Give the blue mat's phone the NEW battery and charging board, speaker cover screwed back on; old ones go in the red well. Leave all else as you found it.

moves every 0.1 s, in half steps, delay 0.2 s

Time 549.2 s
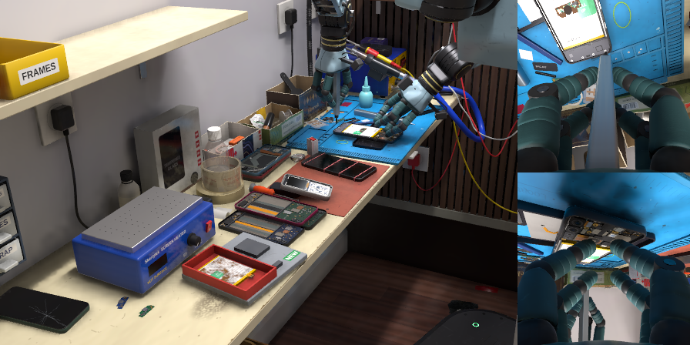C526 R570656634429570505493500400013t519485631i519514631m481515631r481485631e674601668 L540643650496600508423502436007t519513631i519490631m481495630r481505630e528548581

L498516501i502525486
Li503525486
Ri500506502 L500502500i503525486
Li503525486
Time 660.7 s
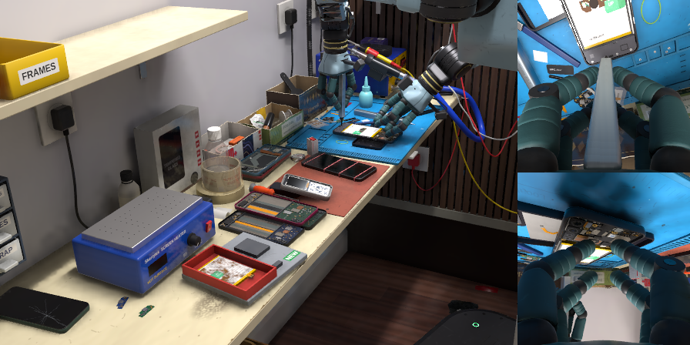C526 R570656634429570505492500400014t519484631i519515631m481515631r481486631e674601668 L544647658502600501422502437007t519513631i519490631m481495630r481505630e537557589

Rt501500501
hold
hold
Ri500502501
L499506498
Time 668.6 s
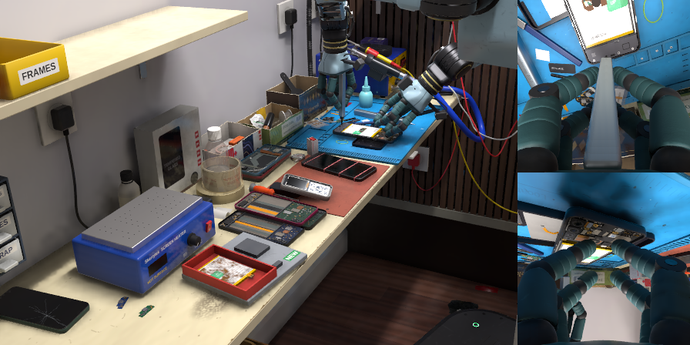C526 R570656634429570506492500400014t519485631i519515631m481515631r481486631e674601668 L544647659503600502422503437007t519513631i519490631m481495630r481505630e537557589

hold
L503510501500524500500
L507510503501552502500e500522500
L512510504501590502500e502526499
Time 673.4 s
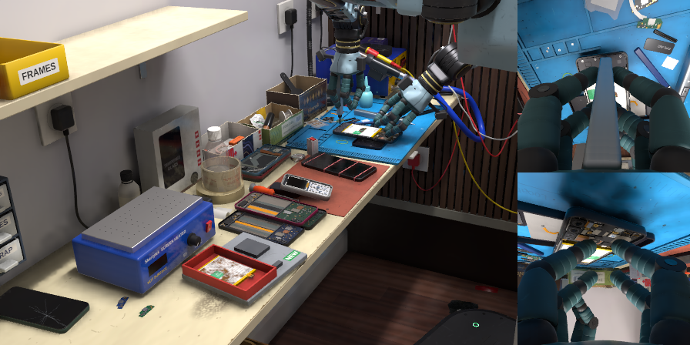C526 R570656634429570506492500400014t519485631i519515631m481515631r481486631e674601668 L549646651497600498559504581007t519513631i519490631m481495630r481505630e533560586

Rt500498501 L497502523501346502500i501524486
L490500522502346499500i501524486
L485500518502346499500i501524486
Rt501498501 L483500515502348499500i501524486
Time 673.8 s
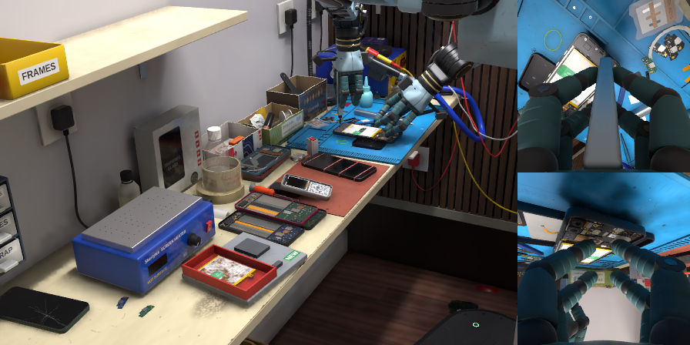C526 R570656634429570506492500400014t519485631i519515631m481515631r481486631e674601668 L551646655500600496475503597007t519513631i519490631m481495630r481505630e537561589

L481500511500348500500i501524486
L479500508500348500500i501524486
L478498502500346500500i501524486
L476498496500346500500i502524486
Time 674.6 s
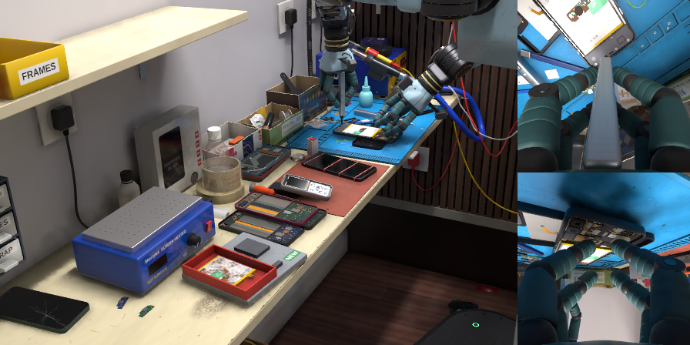C526 R570656634429570506492500400014t518485631i519515631m481515631r481486631e674601668 L545646659503600501409503458007t519513631i519490631m481495630r481505630e536559589

L499516498i502524486
Li502524486
Rt501498500 L502512499500500500500i502524486
Li502524487
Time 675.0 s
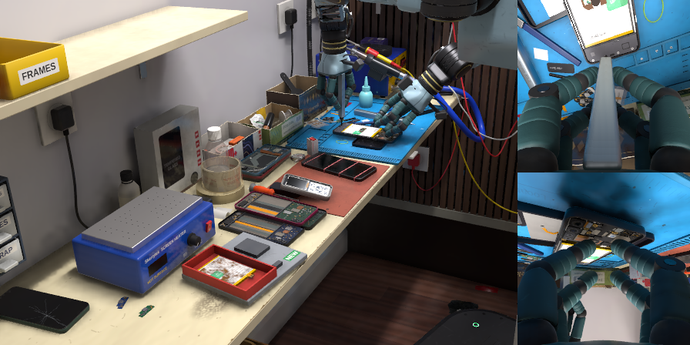C526 R570656634429570506492500400014t518485631i519515631m481515631r481486631e674601668 L544648659503600501423503437007t519513631i519490631m481495630r481505630e537558589

Lt499484493i502524487
Ri500503501 L499510498i502524487
Ri500503502 Li502524487
L501510502500514500500i502524487
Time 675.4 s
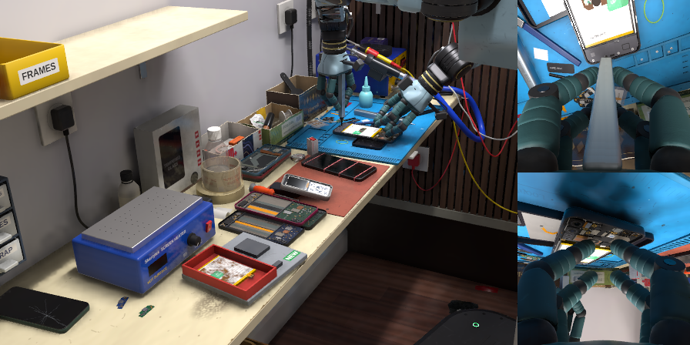C526 R570656634429570505492500400014t518484631i519514631m481515631r481486631e674601668 L544648659503600501423503436007t519513631i519490631m481495630r481505630e537559589

L507510503501536502500t500484493i502524487
Rt501500501i500504502 L512510504501570502500i502524487
L516510504501604502500i502524487
L521510504500630500500i502524487
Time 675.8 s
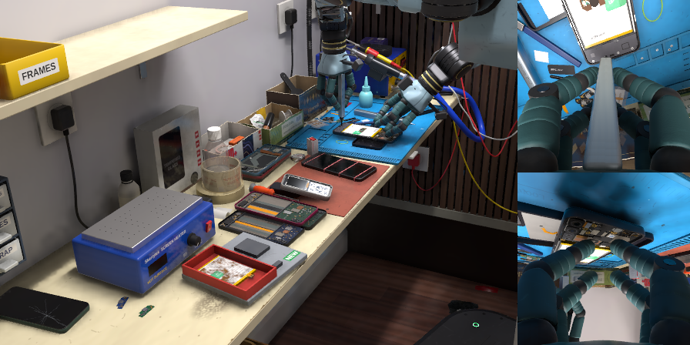C526 R570656634429570505492500400014t518484631i519514631m481515631r481486631e674601668 L544648659503600501419503442007t518513631i519490631m481495630r481505630e537560590

L523510500500644500500i502524487
L524510493502648499500i502524487
L522510489502650499500i502524487
L518510484502650499500i502524487
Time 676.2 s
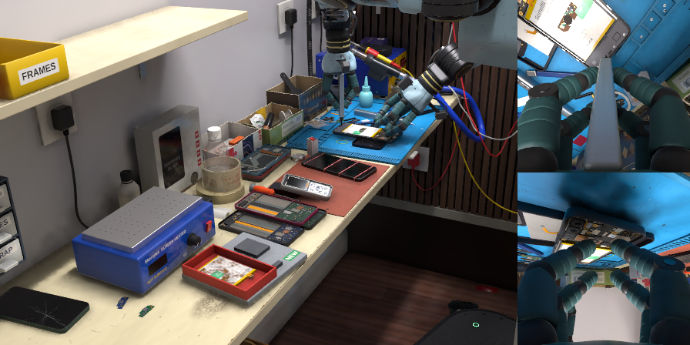C526 R570656634429570505492500400014t518485631i519515631m481515631r481486631e674601668 L547648659503600498400503502007t518513631i519490631m481495630r481505630e539562591

L516510481500650500500i502524487
Rt502499500i500504501 L514510477500650500500i501524486
L508510474500650500500i501524486
L501510474499650498500i501524486
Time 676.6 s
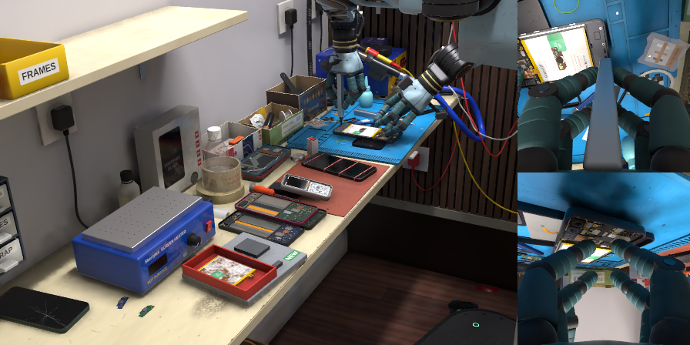C526 R570656634429570505492500400014t518485631i519515631m481515631r481486631e674601668 L551648657501600497435503576007t518513631i519490631m481495630r481505630e538562590

L496510474499650498500i501525486
L490510476499650498500i501525486e480498486
L486510478499650498500i501525486e480494482
L481510481499650498500i501525486
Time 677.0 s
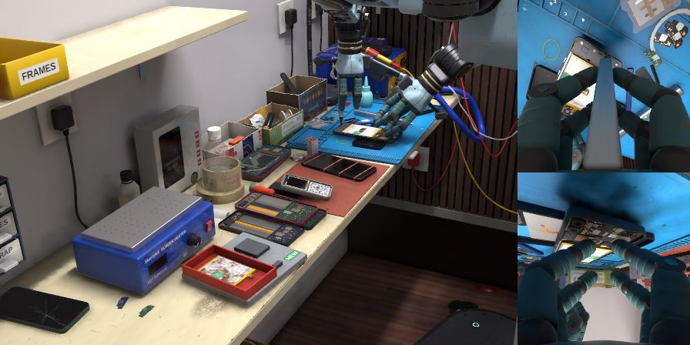C526 R570656634429570506492500400014t519485631i519515631m481515631r481486631e674601668 L551648653498600497514503599007t518513631i519490631m481495630r481505630e535562588

L476510484499650498500i501525486
L476510487500650500500i501525486
Rt501499501 L474510492500650500500i501524487
L473510498498650501500
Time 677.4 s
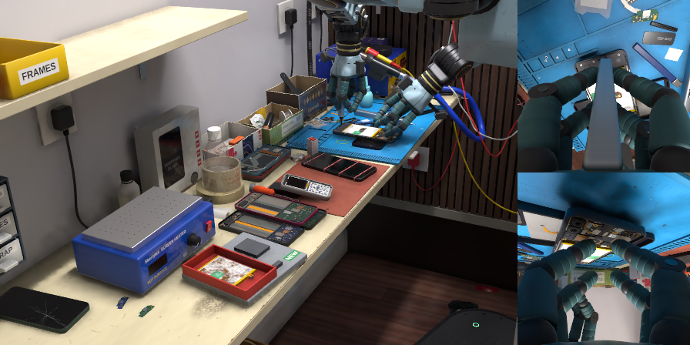C526 R570656634429570506492500400014t519485631i519515631m481515631r481486631e674600668 L549648650497600499584503555007t518513631i519490631m481495630r481505630e532560585

L473510502498650501500
L475510508498650501500
Ri500503502 L478510514498650501500
L482510516498648501500
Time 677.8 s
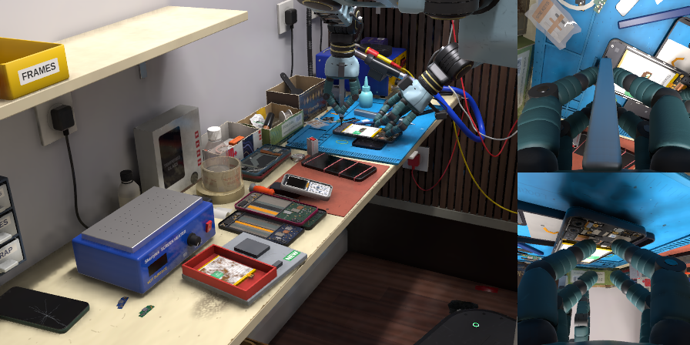C526 R570656634429570506492500400014t519485631i519515631m481515631r481486631e674600668 L544648650497600502596503474007t518513631i519490631m481495630r481505630e529561582

L487510517499648503500
L492510517499636503500
L495510515499616503500
L497506511498582501500
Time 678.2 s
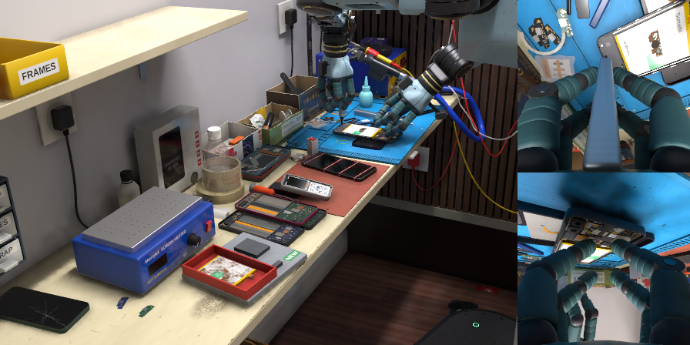C526 R570656634429570506492500400014t519485631i519515631m481515631r481486631e674600668 L542648653500600504545503411007t518513631i519490631m481495630r481505630e529564582

L499498505498546501500
L500492500498508501500
Ri500503501 L499490491501472502500
L501490486501432502500e491480496
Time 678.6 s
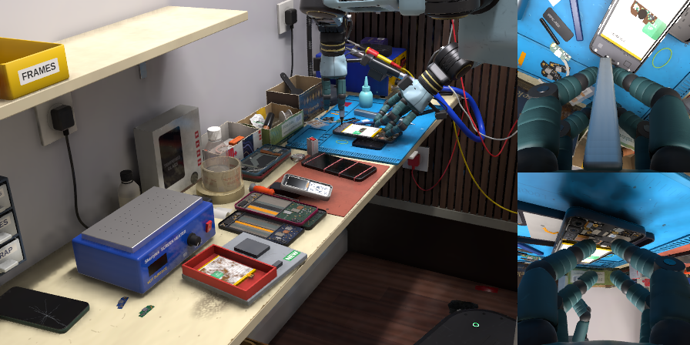C526 R570656634429570505492500400014t519485631i519515631m481515631r481486631e674600668 L541648656502600503493503400007t518513631i519490631m481495630r481505630e530565583

Rt500498500 L502494480501394502500
L508498479500366500500
L513498478500352500500
L515500479499348498500
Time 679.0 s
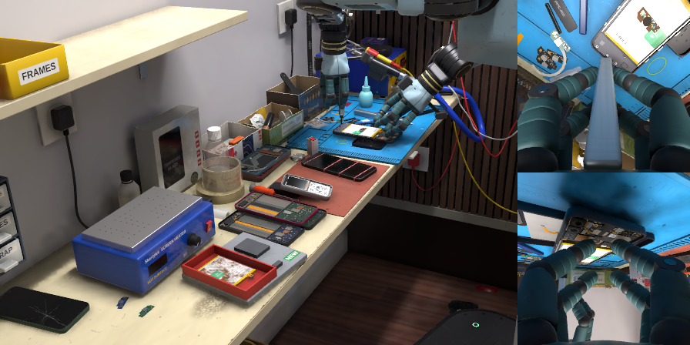C526 R570656634429570506492500400014t519485631i519515631m481515631r481486631e674601668 L541647654500600504523504403007t518513631i519490631m481495630r481505630e529563582

L518500484500346500500
L523500488502346499500
Rt501499501 L525500494500346500500e514492515
L523500500500348500500e518488515
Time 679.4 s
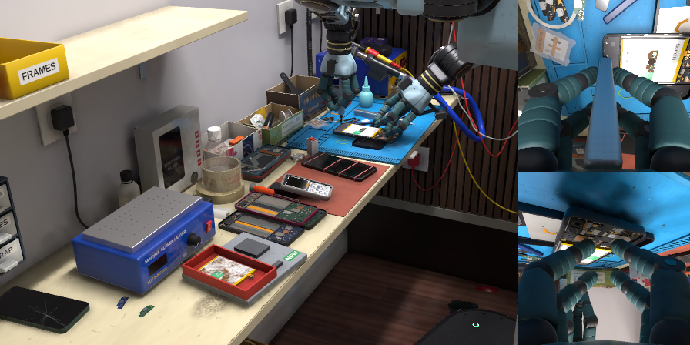C526 R570656634429570505492500400014t518485631i519515631m481515631r481486631e674601668 L543646650497600502588503453007t518513631i519490631m481495630r481505630e528561582

L522500505500348500500
L521498511500346500500
L518500515500346500500
L515502517503346501500
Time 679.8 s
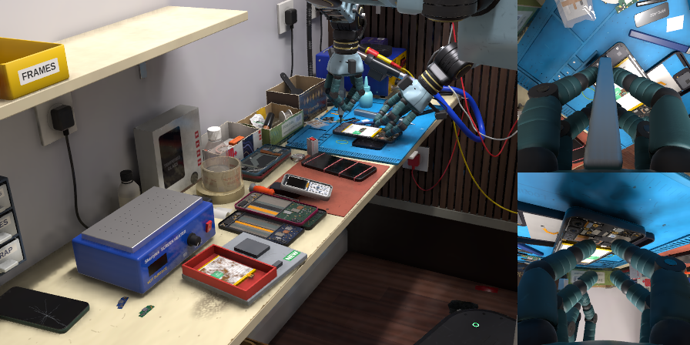C526 R570656634429570505492500400014t519485631i519515631m481515631r481486631e674600668 L547646650496600499592504538007t518513631i519490631m481495630r481505630e531559584

L510502520503348501500
L506502522501348502500
L500500523500348500500
L496500524500346500500
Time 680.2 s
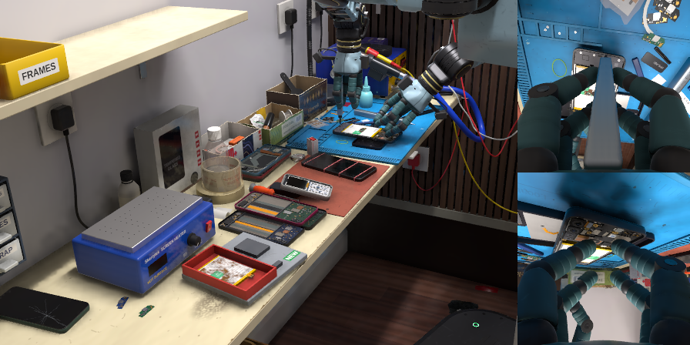C526 R570656634429570505492500400014t519485631i519515631m481515631r481486631e674600668 L551647652498600497529503596007t518513631i519490631m481495630r481505630e534560587

L489498521502346499500
L485498518503346501500e511498510
L482498513503348501500e507492508
L478498511500348500500
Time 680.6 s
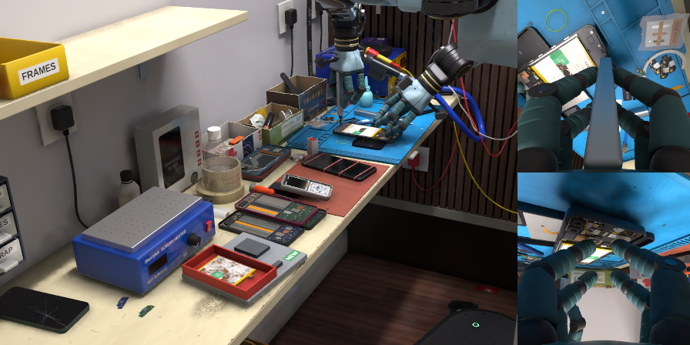C526 R570656634429570505492500400014t519485631i519515631m481515631r481486631e674600668 L551647657501600497445503583007t518513631i519490631m481495630r481505630e538561590

L475498506500348500500
L474500499502346499500
L474500492502346499500
L480502491502374499500
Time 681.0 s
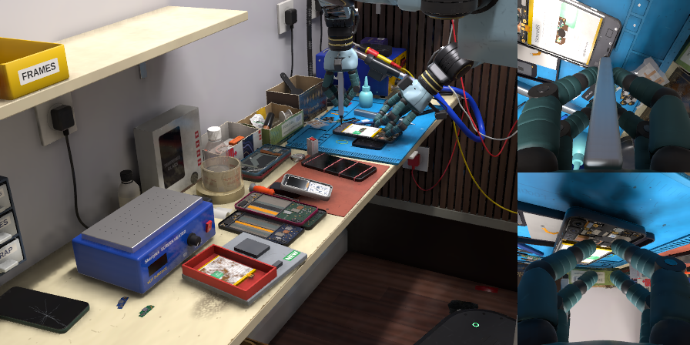C526 R570656634429570505492500400014t519485631i519515631m481515631r481486631e674600668 L548646659503600499401503511007t518513631i519490631m481495630r481505630e538560590

L487506494499420498500
L496512498
L499516498
Rt501498501 L501514497
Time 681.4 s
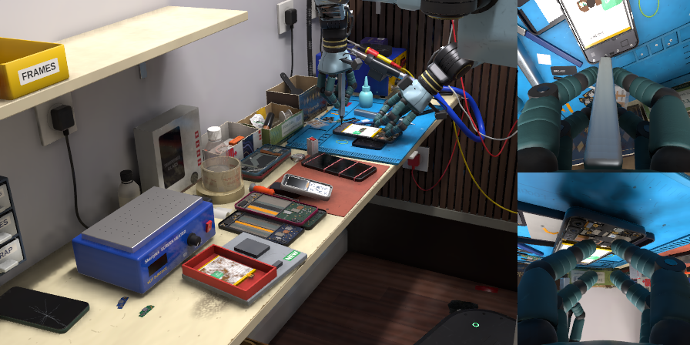C526 R570656634429570506492500400014t519485631i519515631m481515631r481486631e674600668 L544647659503600502419503441007t518513631i519490631m481495630r481505630e536558589

L501512497
hold
hold
L503512501501524502500
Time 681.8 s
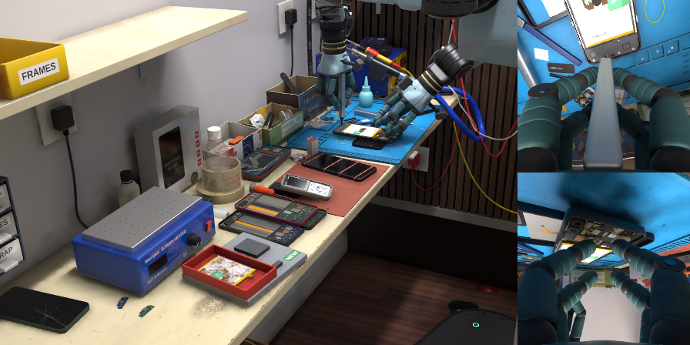C526 R570656634429570506492500400014t519485631i519515631m481515631r481486631e674600668 L544648659503600501423503437007t518513631i519490631m481495630r481505630e537559589

L507510500501552502500t501484493i499525486
L514510503501590502500
L516510504500620500500
L520510502500638500500
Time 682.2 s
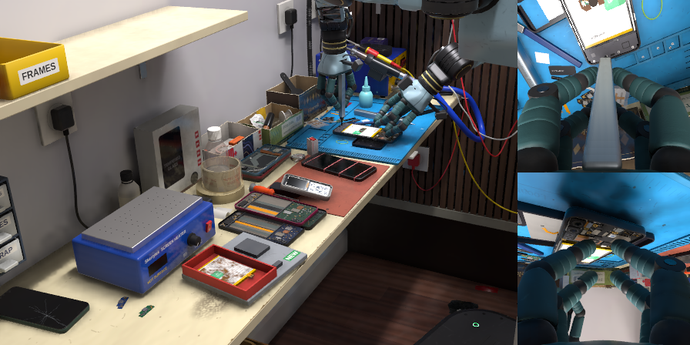C526 R570656634429570506492500400014t519485631i519515631m481515631r481486631e674600668 L544648659503600501416503445007t518513631i519490631m481495630r481505630e537560590

L522510498500646500500
L521510492503650501500
L521510488503650501500
L516510483502650499500
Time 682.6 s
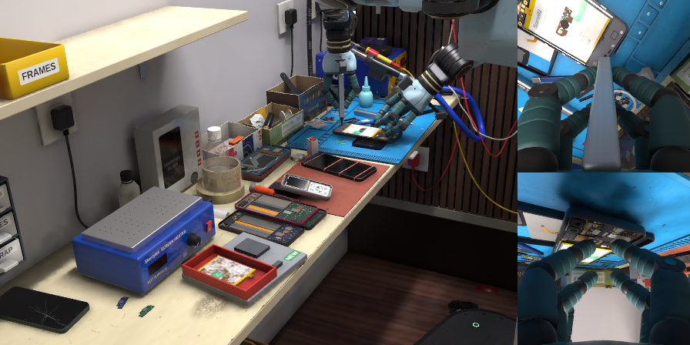C526 R570656634429570506492500400014t519485631i519515631m481515631r481486631e674600668 L548648659503600498401503513007t519513631i519490631m481495630r481505630e539562591

L514510480500650500500
L510510478500650500500
L504510476500650500500
L499508475500650500500
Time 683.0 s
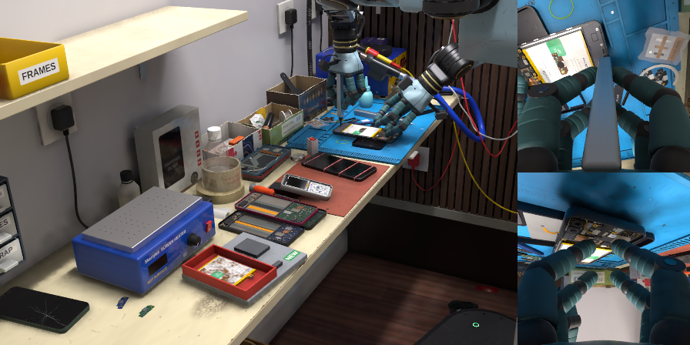C526 R570656634429570506492500400014t519485631i519515631m481515631r481486631e674600668 L551648657501600497444503583007t519513631i519490631m481495630r481505630e538563590

L494508475500650500500e478492483
L488508477499650498500e478494483
L485508479499650498500e478496483
L481508484499650498500e479498480
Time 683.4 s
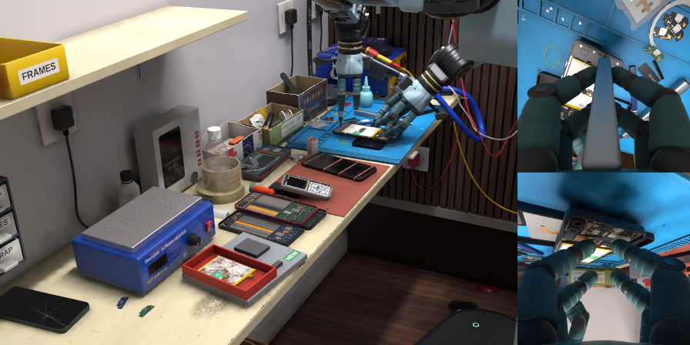C526 R570656634429570506492500400014t519485631i519515631m481515631r481486631e674600668 L551648653497600497525503597007t519512630i519489631m481495630r481505630e535561588

L478508487500650500500
L476508491500650500500
Ri500504502 L475508497500650500500
L473508502500650500500
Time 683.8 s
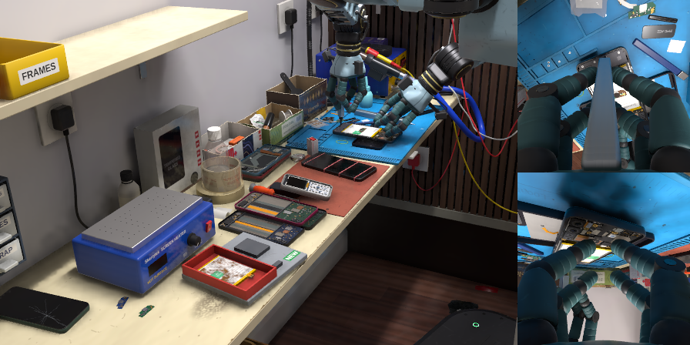C526 R570656634429570506492500400014t519485631i519515631m481515631r481486631e674600668 L548648650496600500589504546007t519512630i519489631m481495630r481505630e532560585

L474508507500650500500
L477508512500650500500
L480508517498650501500
L482508520498650501500
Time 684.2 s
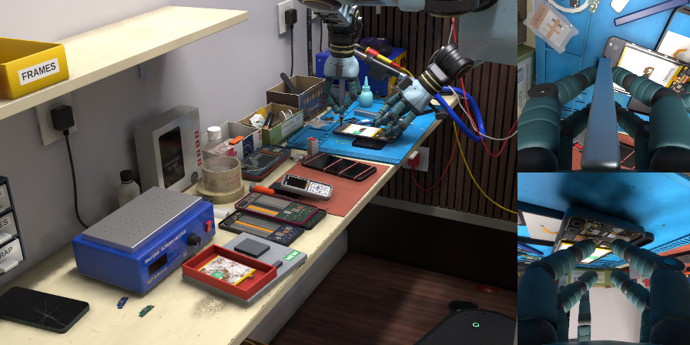C526 R570656634429570506492500400014t519485631i519515631m481515631r481486631e674600668 L544648650497600502593503464007t519512631i519489631m481495630r481505630e529561582

L487508522498646501500
L493508519500626500500
L498508513501600502500
L500502507501564502500
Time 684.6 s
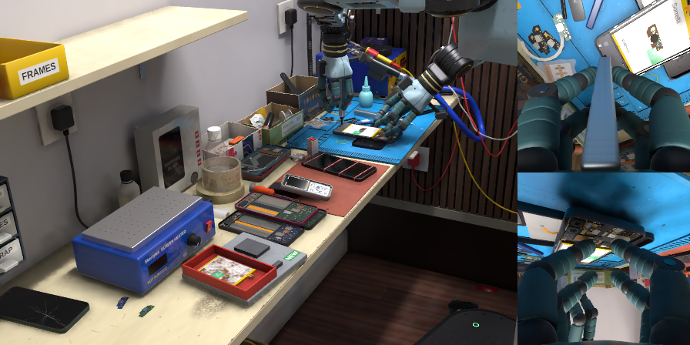C526 R570656634429570506492500400014t519485631i519515631m481515631r481486631e674600668 L541648654500600503535503406007t519512630i519489631m481495630r481505630e529563582

L501496502501530502500
Rt500499500i500504501 L501492497498488501500
L499490491498452501500
Ri500504501 L501492483500410500500
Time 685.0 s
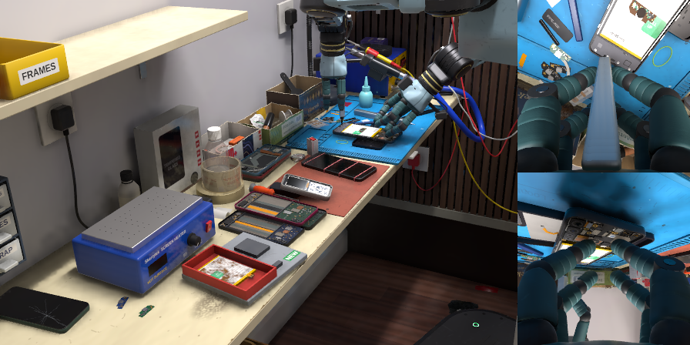C526 R570656634429570505492500400014t519485631i519515631m481515631r481486631e674600668 L541648656501600504492504400007t519512630i519489631m481496629r481505630e530565583

L504496479500380500500e491482496
L510498478500358500500e495480499
Rt501499501 L514500480500350500500e499482503
L520498483500346500500
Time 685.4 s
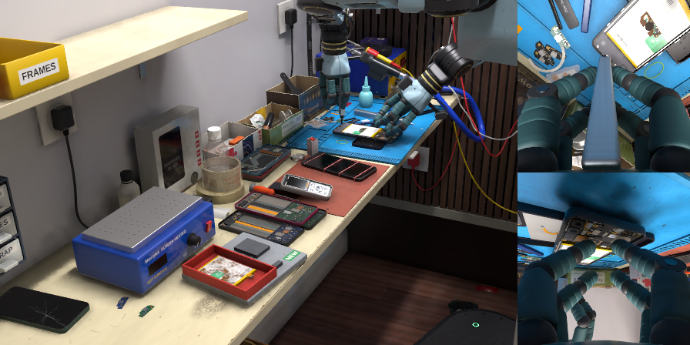C526 R570657634429570505492500400014t518485631i519515631m481515631r481486631e674600668 L541647654500600503532503405007t519512631i519489631m481495630r481506630e529563582

L522500486500346500500
L524498493500346500500
L526500496500348500500
L524500502500348500500t499485494i501526485
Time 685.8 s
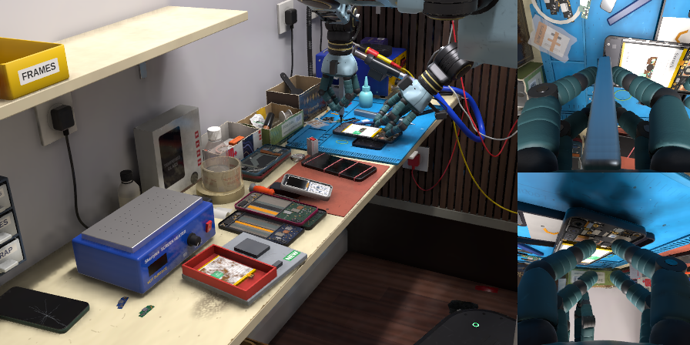C526 R570656634429570506492500400014t518485631i519516631m481515631r481486631e674600668 L544646651497600502593503463007t519512631i519489631m481495630r481506630e529560582

L523500507500348500500
Rt501498501i500503502 L521500511500346500500
L517500516501346502500e526496519
L514500519501346502500
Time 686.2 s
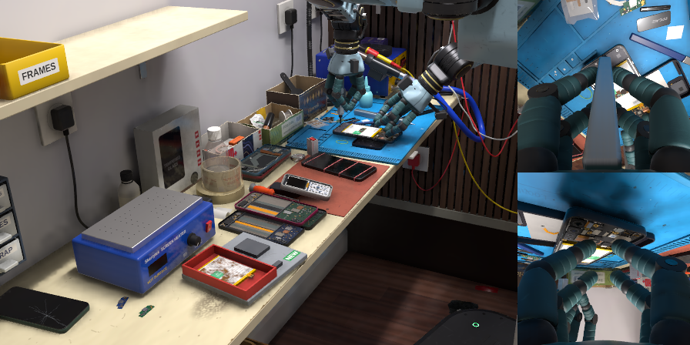C526 R570656634429570506492500400014t518485631i519516631m481515631r481486631e674600668 L548647650497600499588503548007t519513631i519489631m481495630r481506630e531560585

L506500522503348501500
L502500522503348501500
L495500522502348499500
L490500522500346500500
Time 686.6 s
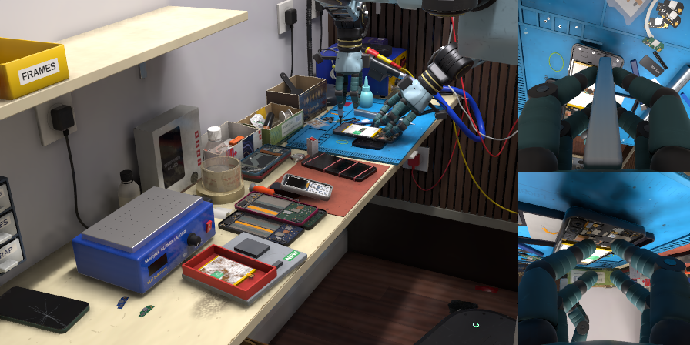C526 R570656634429570505492500400014t518485631i519515631m481515631r481486631e674599667 L551647653498600497519503598007t518513631i519489631m481495630r481506630e536560588

L486500520500346500500
L482500516500348500500
L478498511503348501500
L477498505503348501500
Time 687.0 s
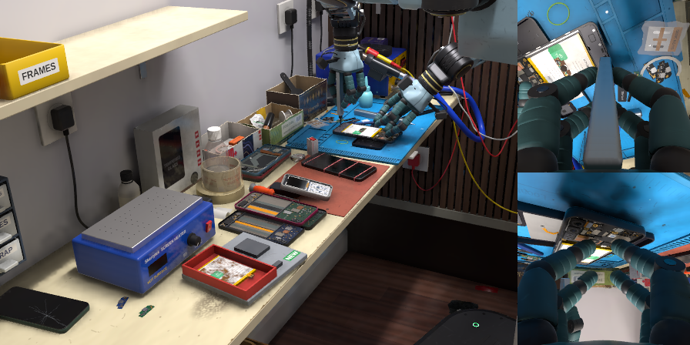C526 R570656634429570505492500400014t518485631i519515631m481515631r481486631e674599667 L550647657501600497436503577007t518513631i519489631m481495630r481506630e538561590

L475498501502346499500e493488500
L476498496500346500500e492482495
L477498493499354498500e493480497
L484500493500396500500
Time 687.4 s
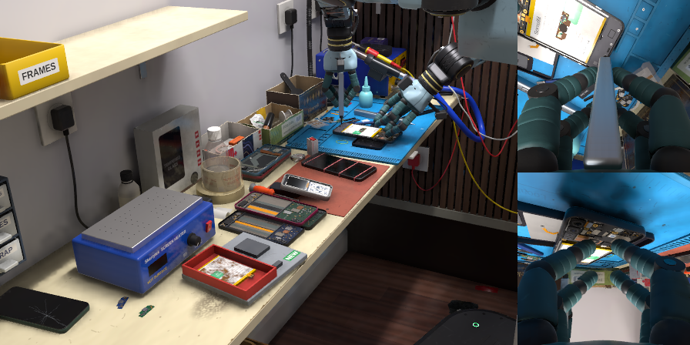C526 R570656634429570505492500400014t518485631i519515631m481515631r481486631e674599667 L547647659502600500400502500007t518513631i519489631m481495630r481506630e538560590

L491506496500442500500
L498514497
L501516497
Ri500503501 L501514497
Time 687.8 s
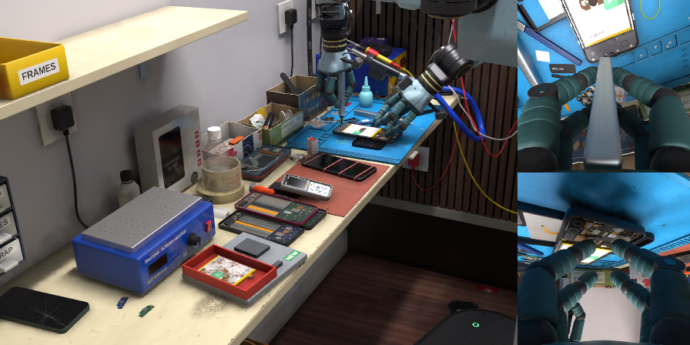C526 R570656634429570505492500400014t518485631i519515631m481515631r481486631e674600668 L544647659502600501421503439007t518513631i519489631m481495630r481506630e537557589

hold
hold
Rt501499500
hold
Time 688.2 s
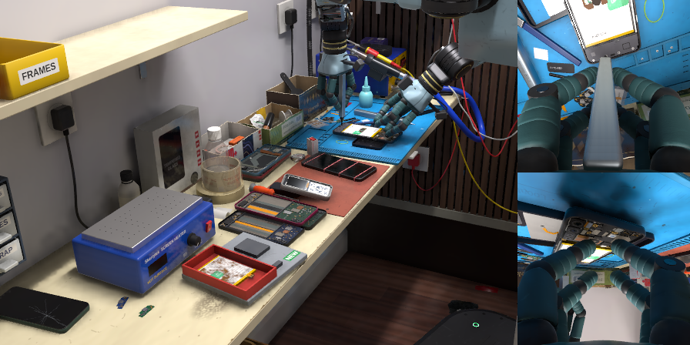C526 R570656634429570506492500400014t518485631i519515631m481515631r481486631e674600668 L544648659502600501423503437007t518513631i519490631m481495630r481506630e537558590

hold
L501502497
L501494497
L499492498
L498494497
L498498497
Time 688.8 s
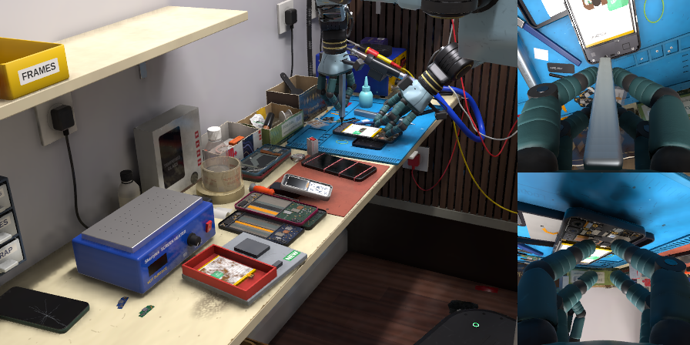C526 R570656634429570505492500400014t518485631i519515631m481515631r481486631e674600668 L544648659503600501423503437007t518513631i519490631m481495630r481506630e537558590

L499506498497500499500
L499512498
L500516500
Ri500503502
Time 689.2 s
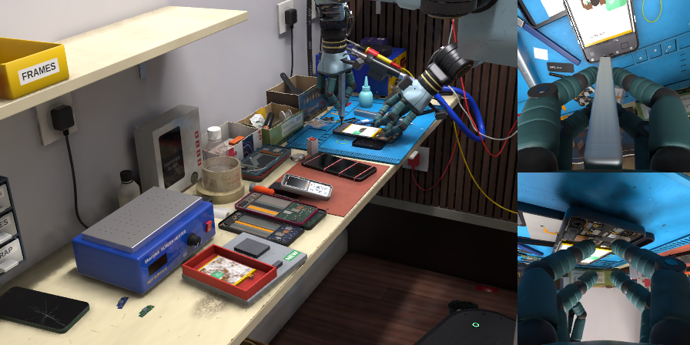C526 R570656634429570505492500400014t518485631i519515631m481515631r481486631e674600668 L543647659502600501423502437007t518513631i519490631m481495630r481506630e537558589

L499512498
Rt501499501
hold
hold
